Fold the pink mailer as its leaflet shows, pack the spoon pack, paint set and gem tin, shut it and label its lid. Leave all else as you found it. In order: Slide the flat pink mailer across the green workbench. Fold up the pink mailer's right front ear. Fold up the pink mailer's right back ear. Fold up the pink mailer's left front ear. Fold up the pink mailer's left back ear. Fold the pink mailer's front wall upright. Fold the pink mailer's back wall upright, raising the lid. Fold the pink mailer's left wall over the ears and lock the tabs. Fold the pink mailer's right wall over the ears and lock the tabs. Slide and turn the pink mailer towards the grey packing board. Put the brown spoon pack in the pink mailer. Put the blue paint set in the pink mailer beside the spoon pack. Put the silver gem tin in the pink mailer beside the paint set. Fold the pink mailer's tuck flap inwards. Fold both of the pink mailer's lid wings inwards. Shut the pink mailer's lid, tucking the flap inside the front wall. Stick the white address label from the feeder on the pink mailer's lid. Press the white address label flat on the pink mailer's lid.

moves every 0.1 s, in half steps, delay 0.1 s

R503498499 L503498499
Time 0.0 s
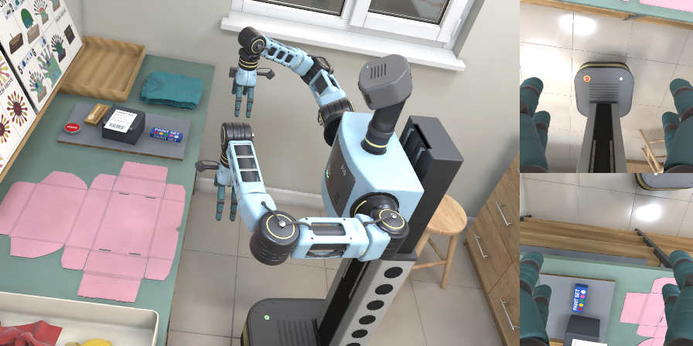C540 R525730604500600500510500400112t519434631i519566631m481566631r481434631e587708633 L517745502500600500491500600112t519566631i519434631m481434631r481566631e542701431

R503494499 L501494498
R502482497e500482500 L501482498e499484502
R502464497e500464500 L502466497e500466500
R502448497e500448500 L504450498e500450500
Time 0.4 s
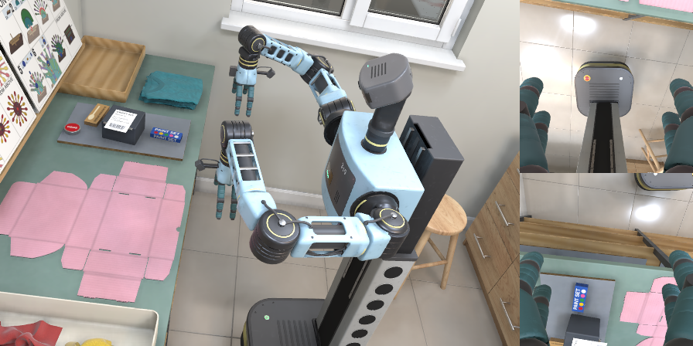C540 R525727604500600500510500400112t519434631i519566631m481566631r481434631e587705633 L517742503500600500491500600112t519566631i519434631m481434631r481566631e542698431

R504438498e498440499 L504438498e499442502
R503432499e496438500 L503432499e501440503
R503442499e497446501 L501442498e501448503
R501452498e498454499 L501454498e499458502
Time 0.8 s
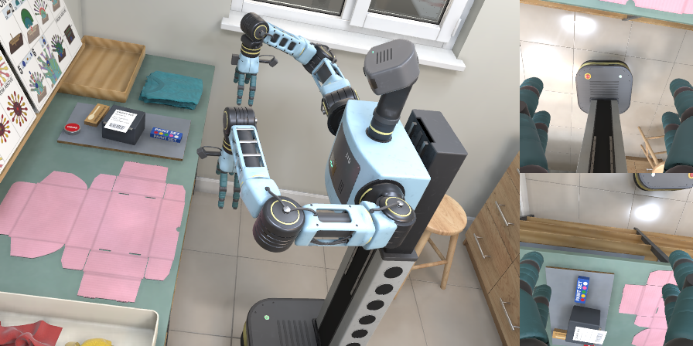C540 R525715604500600499510499400112t519434631i519566631m481566631r481434631e587695633 L517730503500600500491500600112t519566631i519434631m481434631r481566631e542688431

R502456497e498456499 L504456498e499458502
R502452497e500452500 L504454498e499454502
R504452498e500450500 L504452498e500450500
R504458498e503452499 L504460498e500454500
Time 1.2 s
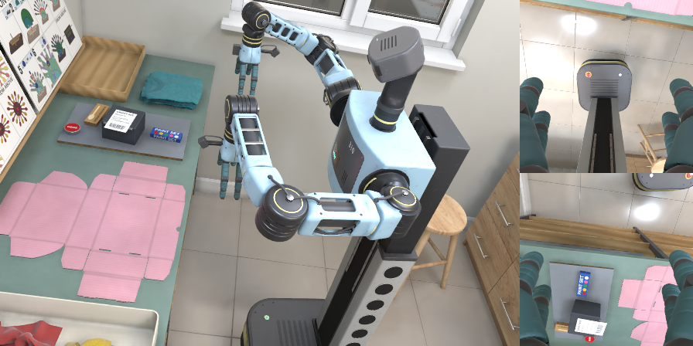C540 R525707604500600500510500400112t519434631i519566631m481566631r481434631e587687633 L517722502500600500491500600112t519566631i519434631m481434631r481566631e542679431

R503472499e503466499 L501474498e500468500
L501488498
hold
hold
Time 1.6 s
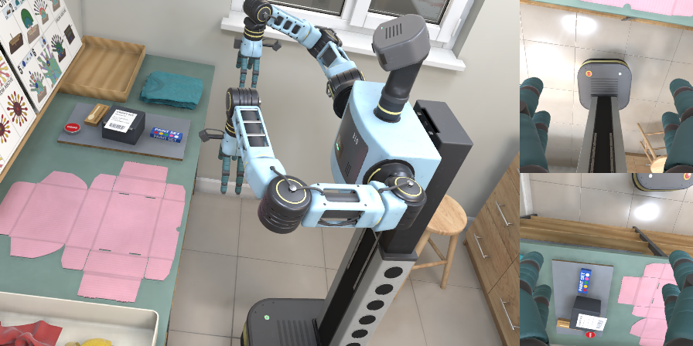C540 R525705604500600500510500400112t519434631i519566631m481566631r481434631e587683633 L517720502500600500491500600112t519566631i519434631m481434631r481566631e542675431

B501499500
B508494501
B521486502
B533478503
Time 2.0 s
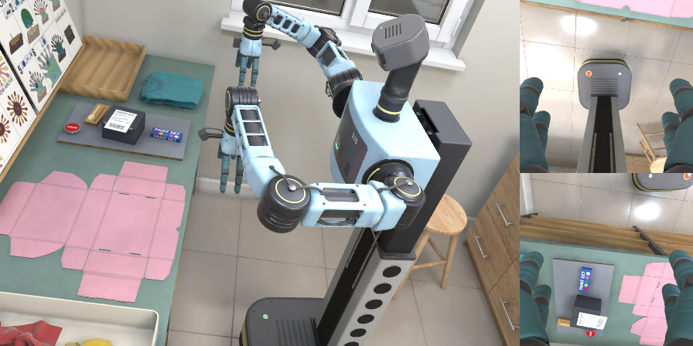C540 R520704606499600500510500401112t519434631i519566631m481566631r481434631e582683636 L512719505499600500490500600112t519566631i519434631m481434631r481566631e537675433

R488506504 B541473503
B543472504
B540474504
B532478503
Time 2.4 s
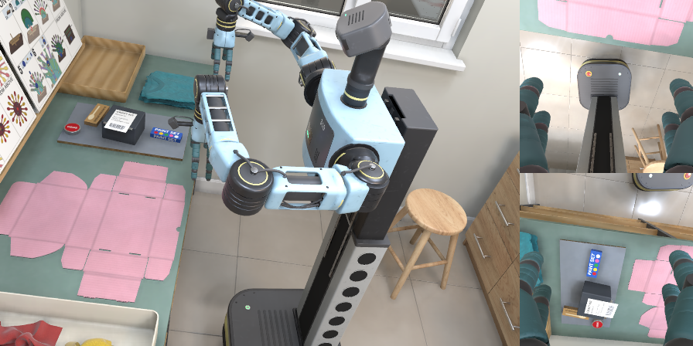C540 R496705617501600499511499401112t519434631i519566631m481566631r481434631e562683645 L490720515501600500489501599112t519566631i519434631m481434631r481566631e519675442

B520486502
hold
hold
hold
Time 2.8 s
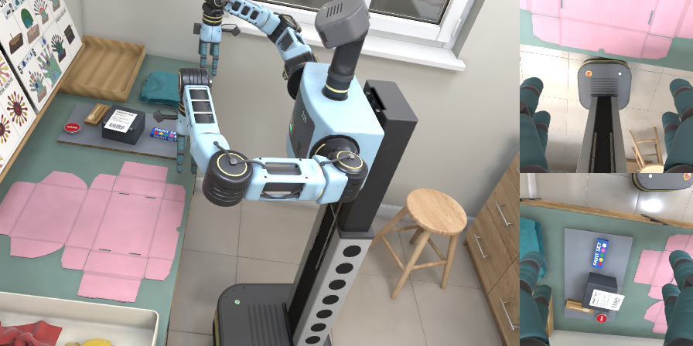C540 R494704618500600500511500401112t519434631i519566631m481566631r481434631e556683648 L488719516500600500489500599112t519566631i519434631m481434631r481566631e514675444

hold
hold
hold
hold
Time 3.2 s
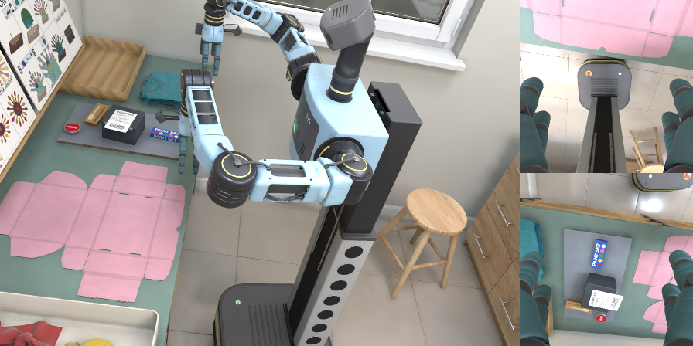C540 R494705618500600500511499401112t519434631i519566631m481566631r481434631e556683648 L488720516500600500489500599112t519566631i519434631m481434631r481566631e514675445

hold
hold
hold
hold
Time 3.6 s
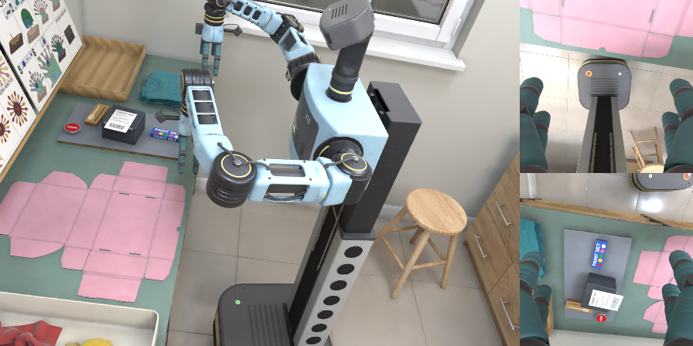C540 R494704618500600500511500401112t519434631i519566631m481566631r481434631e556683648 L488719516500600500489500599112t519566631i519434631m481434631r481566631e514675444

hold
L504500500503500499500
L509504508509498493500
L515508521521494485500e500514496
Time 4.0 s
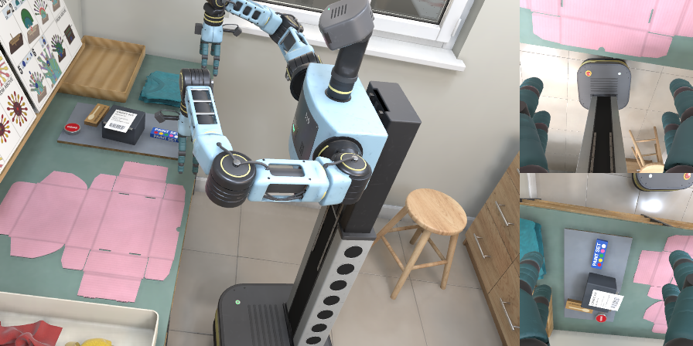C540 R494705618500600500511500401112t519434631i519566631m481566631r481434631e556683648 L489720517502600503488497599112t519566631i519434631m481434631r481566631e514676444

L519512539534490474500e501520494
L522512557549482464500e503530483
L521502573566474456500e506540478
L512486584580462445500e511554474
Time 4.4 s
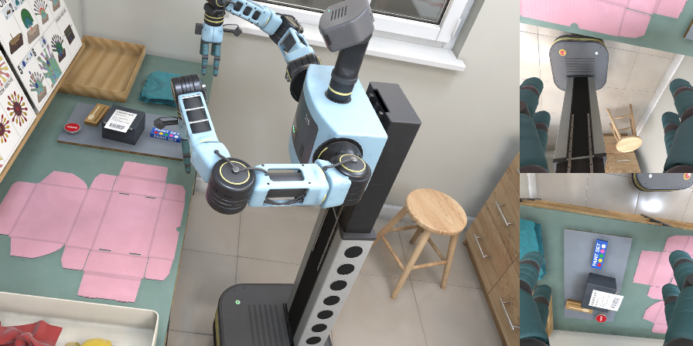C540 R494705618500600500511500401112t519434631i519566631m481566631r481434631e556683648 L493721529522591535473471592112t519566631i519434631m481434631r481566631e515680442

L488466586591446438500e514560469
L449444577601428430500e522570464
L396434552605408423500e527578463
L337438507602388416500e535582461
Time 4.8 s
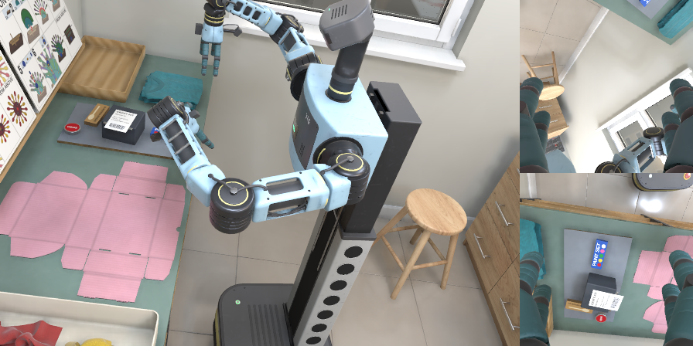C540 R494705618500600500511500401112t519434631i519566631m481566631r481434631e556683648 L485712543527549583430451552112t519566631i519434631m481434631r481566631e518692437

L280472443595370408500e543582460
L242530366585352402500e548580459
L242588303568346406500e550568460
L287600291538360429500e537536466
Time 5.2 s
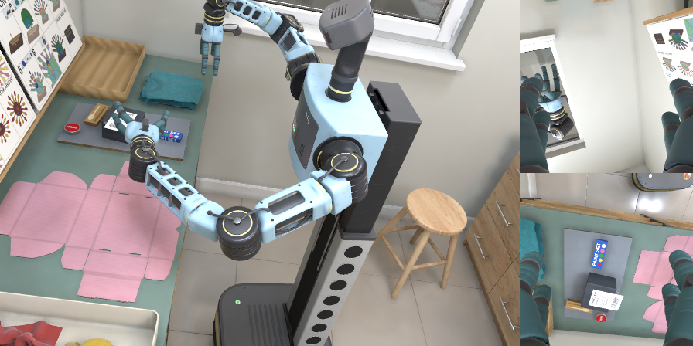C540 R494705618500600500511500401112t519434631i519566631m481566631r481434631e556683648 L441712526460502592408499460112t519566631i519434631m481434631r481566631e525704430

L348578318499386460500
L403556355464414474500e498464480
L444554375445436472500e491450483
L482570386435456456500e490444485
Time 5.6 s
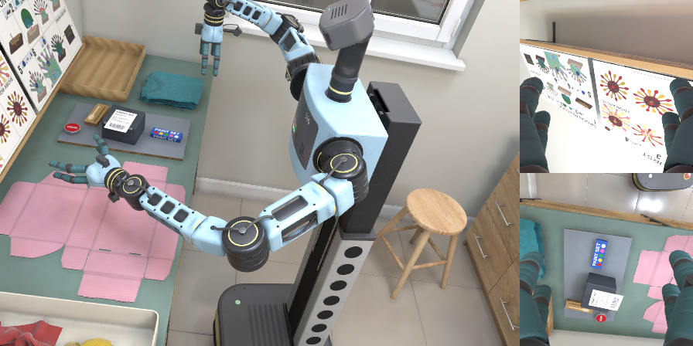C540 R494705618500600500511500401112t519434631i519566631m481566631r481434631e556683648 L418725496418522553447507415112t519566631i519434631m481434631r481566631e526700425

L510582390436468440500e492450490
L526582390451468426500e490466501
L536576401475466417500e486488515
L548566419496466414500e486506524
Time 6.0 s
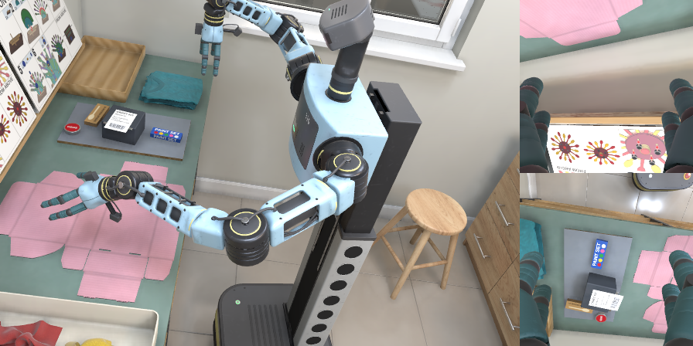C540 R494705618500600500511500401112t519434631i519566631m481566631r481434631e556683648 L420740476428566523467497406112t519566631i519434631m481434631r481566631e525694424

L564556448509472415500e485514528
L577546462518480420500e488516523
L580540464525480427500
L573534453530478439500
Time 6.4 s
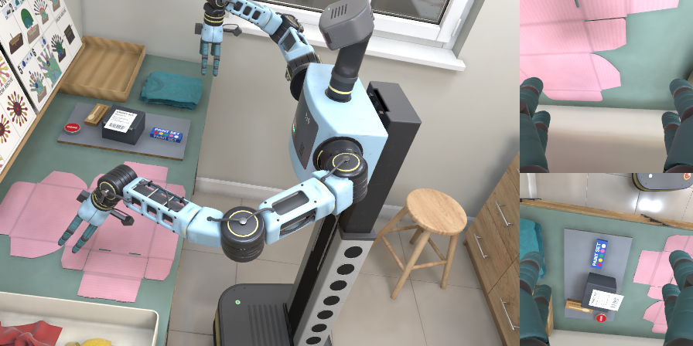C540 R494705618500600500511500401112t519434631i519566631m481566631r481434631e556683648 L433750467464591522485518403112t519566631i519434631m481434631r481566631e524697427

L558528451529476452500
L540520456522478467500
L524510472514486480500
L513504487
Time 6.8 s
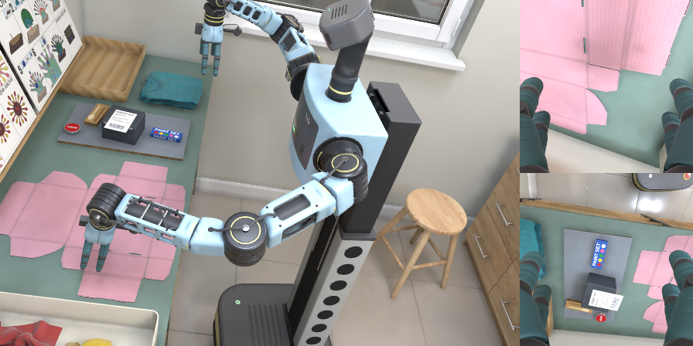C540 R494705618500600500511500401112t519434631i519566631m481566631r481434631e556683648 L441755460482593532504533406112t519566631i519434631m481434631r481566631e526699425

L507500497502498497500
hold
hold
hold
hold
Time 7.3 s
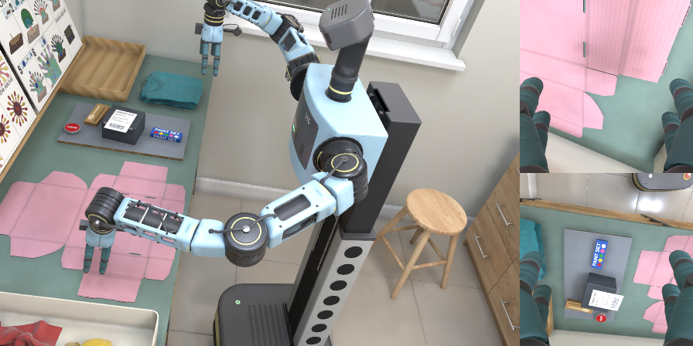C540 R494705618500600500511500401112t519434631i519566631m481566631r481434631e556683648 L441755460483593533505534406112t519566631i519434631m481434631r481566631e526699425

hold
L504498498
hold
L505498496
L504498498
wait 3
R501502494496496500500
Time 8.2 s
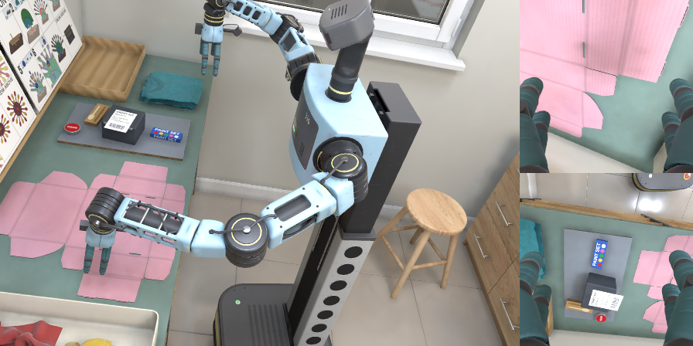C540 R494705618500600500512500401112t519434631i519566631m481566631r481434631e556683648 L442755460483593533505534406112t519566631i519434631m481434631r481566631e526699425

R497508482487492502500
R492518467476484502500
R487524448465476504500
R481528430451468508500e499520497
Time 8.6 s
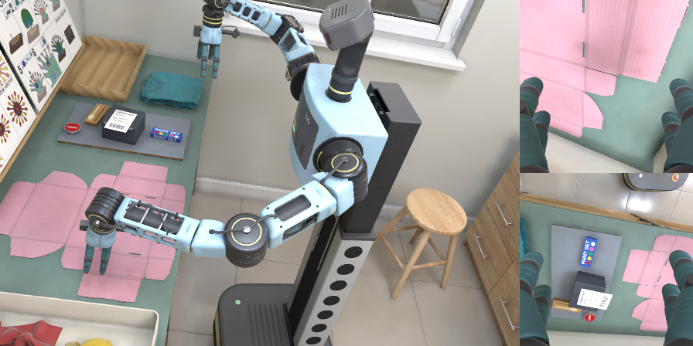C540 R492708611500599484523484404112t519434631i519566631m481566631r481434631e556684648 L442754460483593533505534406112t519566631i519434631m481434631r481566631e526699425

R475526410435464515500e499528497
R468520394421462523500e500540496
R459508382410466530500e503544495
R446490377402474539500e500548493
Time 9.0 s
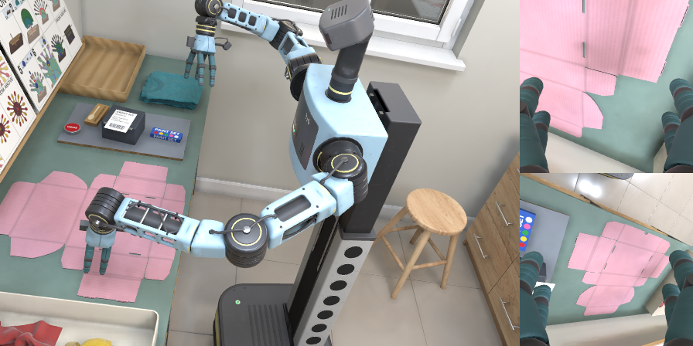C540 R486711594497584446544452424112t519434631i519566631m481566631r481434631e557689648 L442754460483593533505534406112t519566631i519434631m481434631r481566631e526699425

R431472382395488547500e493554489
R411458395392506552500e490562485
R391454418396526552500e484564481
R370466445407548547500e478568475
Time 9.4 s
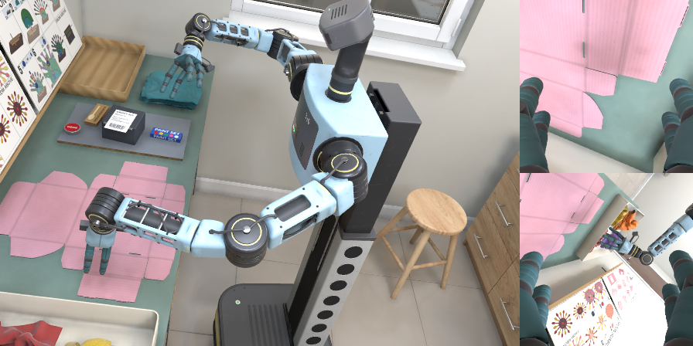C540 R468703572477524406565431467112t519434631i519566631m481566631r481434631e554698646 L442754460483593532505534406112t519566631i519434631m481434631r481566631e526699425

R353498470423568535500e471566471
R346544489445582518500e467564466
R349604498469590498500e460558462
R370664494498588476500e454548461
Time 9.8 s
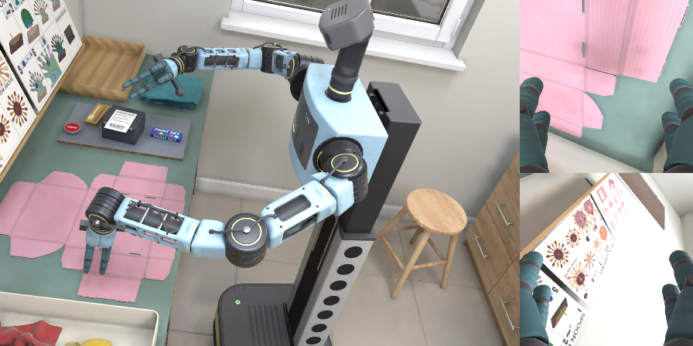C540 R439712570435492424555426461112t519434631i519566631m481566631r481434631e548709640 L442754460483593532505534406112t519566631i519434631m481434631r481566631e526699425

R405722483527578455500
R452760471551560438500e442532456
R492754474569542427500e435516456
R512700488572524422500e429492462
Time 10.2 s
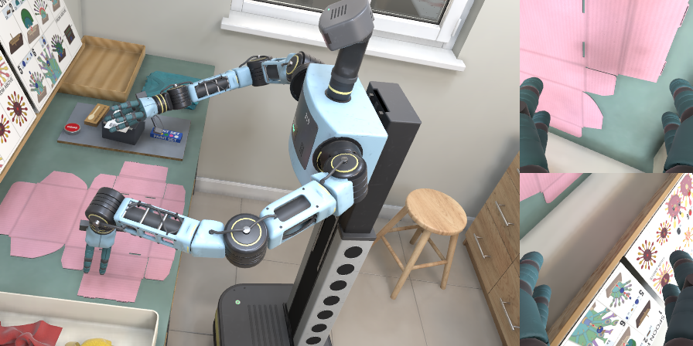C540 R429751567417529452514429431112t519434631i519566631m481566631r481434631e539716632 L442755459483593532505534406112t519566631i519434631m481434631r481566631e526699425

R516616505563508426500e429472471
R513542510546496432500e432460478
R519498507533486438500e439456482
R529476499525476443500e448454482
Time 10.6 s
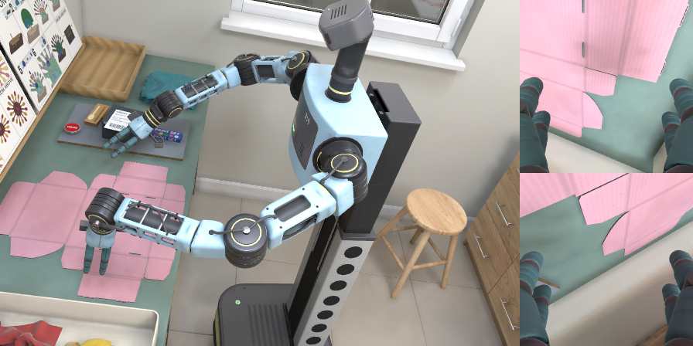C540 R431766569439573470489454412112t519434631i519566631m481566631r481434631e528710628 L442755459483593533505534406112t519566631i519434631m481434631r481566631e526699425

R538466495519468449500e454454484
R543462495515460455500e460458485
R544460496510456460500e466462487
R543460498506456466500e471466487
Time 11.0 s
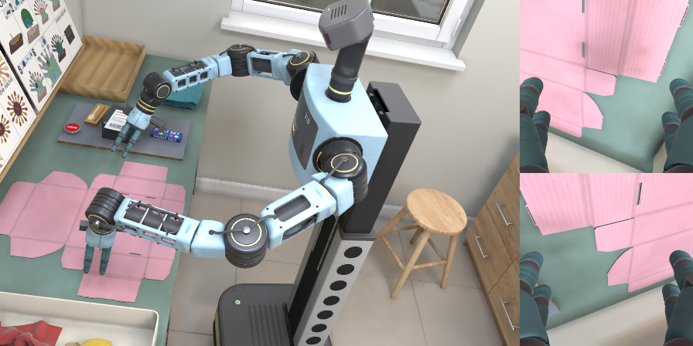C540 R439761568469590468498466406112t519434631i519566631m481566631r481434631e521702627 L442755459483593533505534406112t519566631i519434631m481434631r481566631e526699425

R539462498502462473500e477472488
R531468500501468479500e481478489
R520476498498478487500
R513486498500488493500
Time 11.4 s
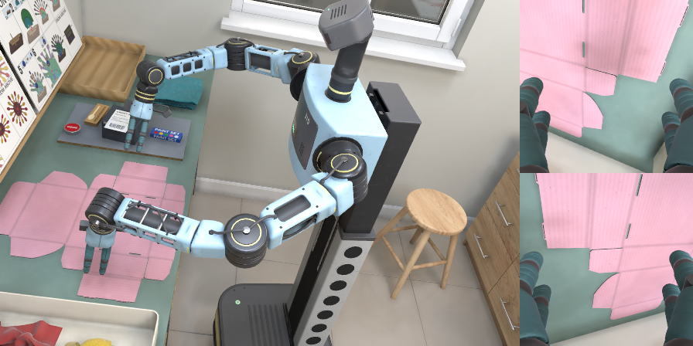C540 R445755568489593465513466407112t519434631i519566631m481566631r481434631e518698626 L442755459483593533505534406112t519566631i519434631m481434631r481566631e526699425

hold
hold
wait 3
R503496499
hold
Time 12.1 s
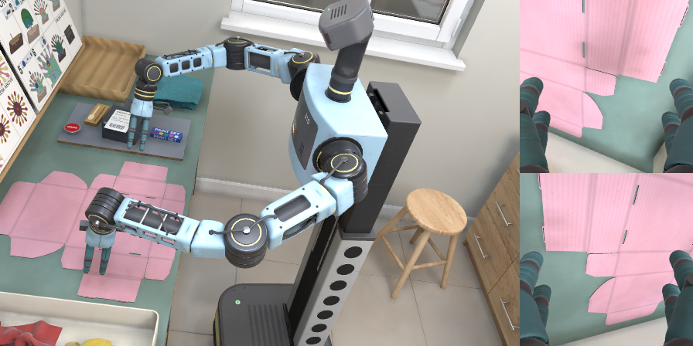C540 R446755568491593465515466407112t519434631i519566631m481566631r481434631e518698626 L442755459483593533505534406112t519566631i519434631m481434631r481566631e526699425

hold
hold
R486518489503500507500 L486518512493498515500
R467542478508502514500 L465540523487496529500
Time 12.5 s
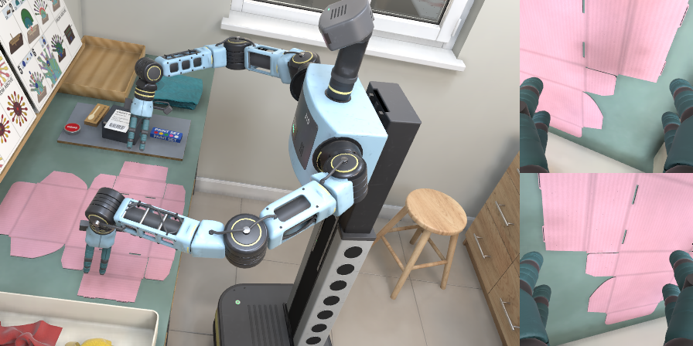C540 R446755568490593465515466407112t519434631i519566631m481566631r481434631e518698625 L441755459483593532505534406112t519566631i519434631m481434631r481566631e526699425

R444568464514504523500 L441566539478492548500
R430582458519504527500 L427580547474490559500
R432586457517504529500 L427584552475492562500
R443582463515504525500 L439580547478494557500
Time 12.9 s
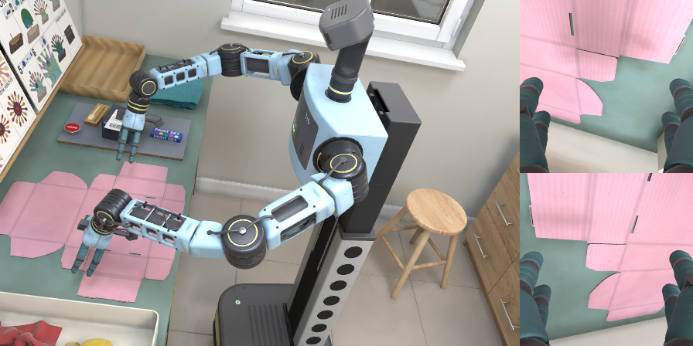C540 R435767562479594473517476404112t519434631i519566631m481566631r481434631e512703614 L430767466456588519502522402112t519566631i519434631m481434631r481566631e525706431

R466576475510504518500 L463574534486496538500
R488570486505502510500 L486568520492498521500
R501556494 L502558508
R508544498 L511544502
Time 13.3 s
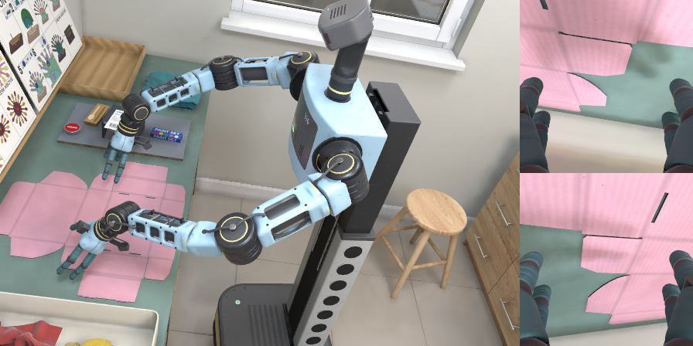C540 R429782558470593479517483403112t519434631i519566631m481566631r481434631e510709607 L423781471438578511500514401112t519566631i519434631m481434631r481566631e524712439

R515524498e503506499 L517526499e503506502
R523510500e504498512 L524510498
R526502499 L530502497
R524502498 L534502497
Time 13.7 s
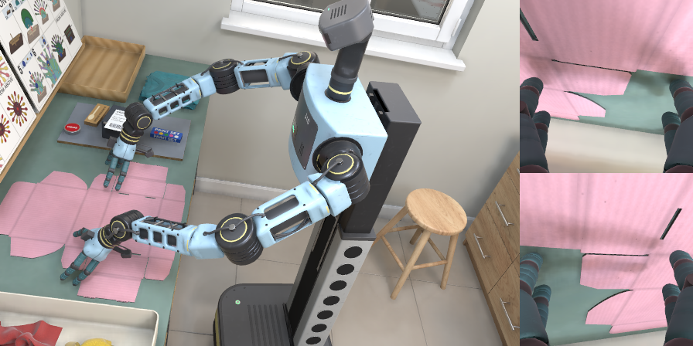C540 R431785558469593479517484403112t518433631i519566631m481566631r481434631e511709608 L425784471438578510500513401112t518566631i519434631m481434631r481566631e526713437

R525502497 L543502495
R532502493 L552500494t501500500
R536500494 L560500494
R539500493t501502501 L562500493
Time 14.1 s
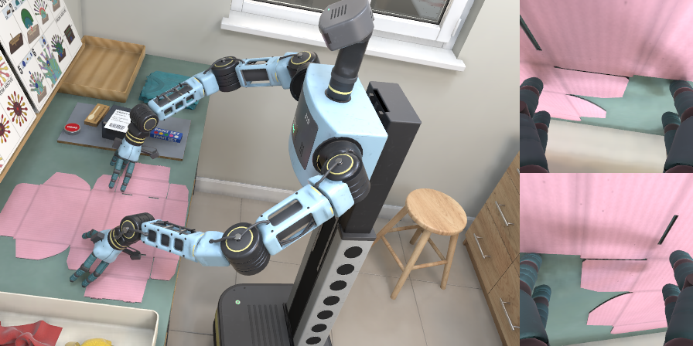C540 R436785557468593479517484403112t518433631i519566631m481566631r481434631e513709612 L433784470438578510500513401112t518566631i519434631m481434631r481566631e531714429

R539500493t502502501 L561500495
R537500492 L561502495t501500500
R538502495t501502501 L561502495
R539502493t501502501 L562502493
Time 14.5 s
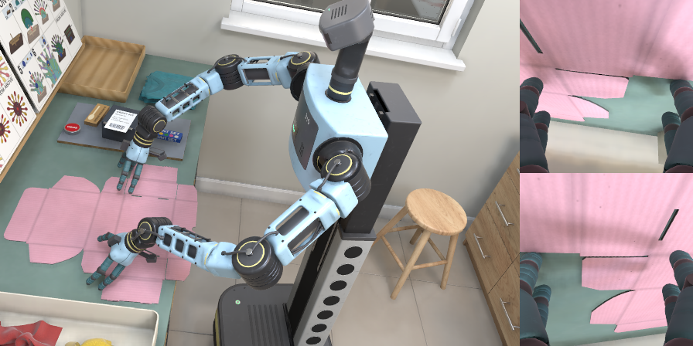C540 R442785556468593479517484403112t519433631i519566631m481566631r481434631e515709615 L443784469437577510500513401112t518566631i519434631m481434631r481566631e537715421

R539502493 L562502493
R539502493 L561502495
R537502492t501503501 L561502495
R536502494 L561502495t502499500
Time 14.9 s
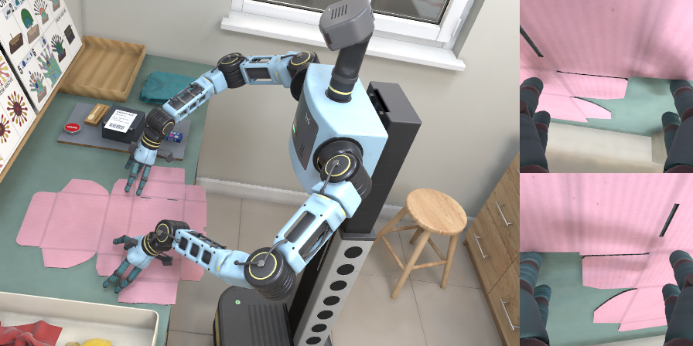C540 R448785555468593480517484403112t519433631i519566631m481566631r481434631e517709618 L454784468437577510500513401112t518566631i519434631m481434631r481566631e544715416

R537502492 L561502495
R537502492t501502500 L561502495
R534502495 L551502496
R526502495 L542502497
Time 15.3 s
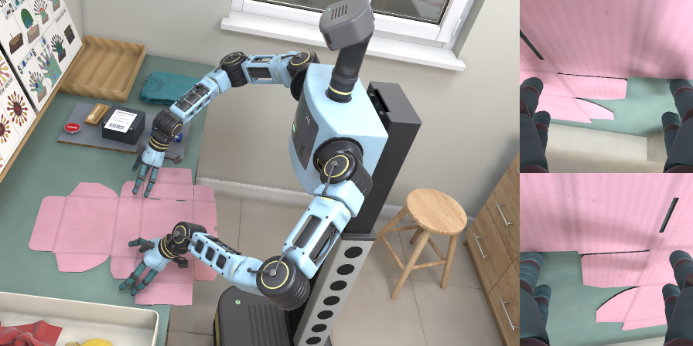C540 R454785554468593479517484403112t519434631i519566631m481566631r481434631e519709621 L464784467437577510500513401112t519566631i519434631m481434631r481566631e551714411

L524502498
Lt501500501
R504502500
hold
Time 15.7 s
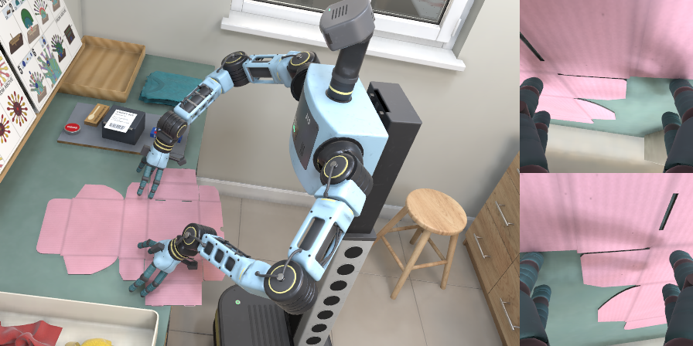C540 R456785553469593479517484403112t519434631i519566631m481566631r481434631e520709621 L468784467438577510500513401112t519566631i519434631m481434631r481566631e552714410

hold
R498480499t501501501 L498482499t500500499
R499460502498500496500t500506501i500494500m500494500r500506500 L495462501502500497500t500495499i500506500m500506500r500494500
R527444514492500481500t500512500i500488500m500488500r500512500 L502452515497502477500t499489499i500512500m500512500r500488500
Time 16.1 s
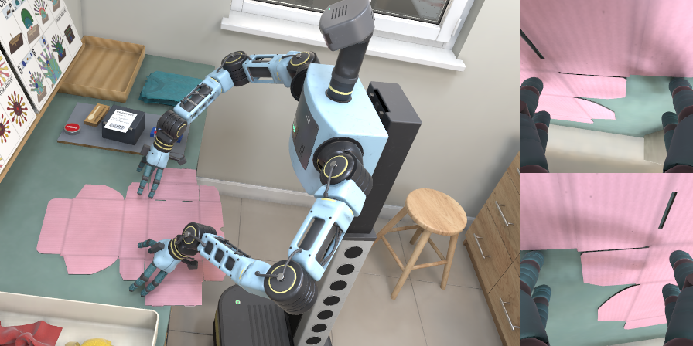C540 R456782553469593479517484403112t519437632i519565631m481565631r481435631e520708622 L468782467438578510500513401112t519564631i519435631m481435631r481565631e552713409

R565442527485498463500i500488500m500488500r500512500 L517458534490506454500t500489500i500512500m500512500r500488500e440468518
R598448538478496447500t500510499i500489499m500489499r500511499 L533464555486510433500t500488500i500511500m500511500r500489500
R620454542474494442500t499511500i500489500m500489500r500511500 L541466567482514421500t500488500i500511500m500511500r500489500
R632470540470494456500t499511500i500489500m500489500r500511500 L544470578482518421500t500488500i500511500m500511500r500489500
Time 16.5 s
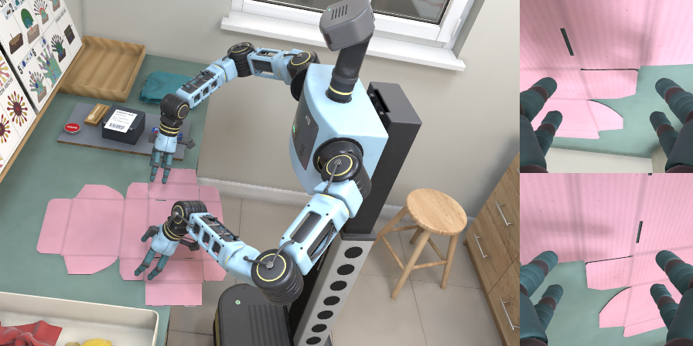C540 R474772560498594466512467406079t519453631i519549631m481549631r481451631e525702631 L474775476474596505498504400079t519547631i519451631m481451631r481549632e540708415

R642486536468496476500t500512500i500488500m500488500r500512500 L546476591485522432500t500497500i500504500m500504500r500496500
R644500533468498488500t500503500i500495500m500495500r500505500 L549490604489530456500t500486499i500522498m500522498r500478498
R640508531469498493500t500514498i500477497m500477497r500523497 L550502614493536477500t500498500i500504500m500504500r500496500
R617508523474498493500t500503500i500496500m500496500r500504500 L548512615498538492500t500494500i500507500m500507500r500493500
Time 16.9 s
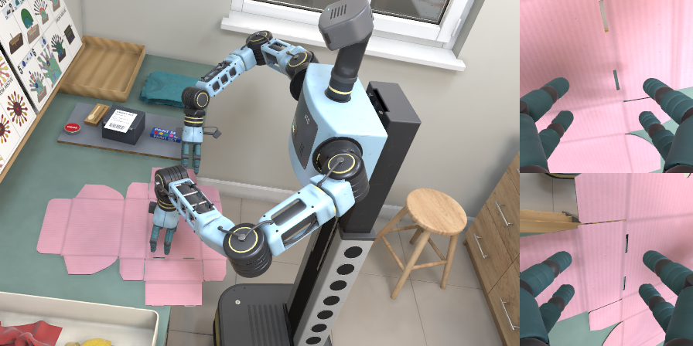C540 R496772565505587451510451414059t518463631i519538631m481538631r481463631e543695643 L482774492499600500483500401056t519537631i519465631m481465631r481535631e527709430

R587506518480500495500t500517497i500476495m500476495r500524495 L542516609499536497500t500504500i500494500m500494500r500506500
R550504509488500497500t500496501i500506501m500506501r500494501 L535514589500528500500
L525510567502522501500
Rt500491501 L517506538
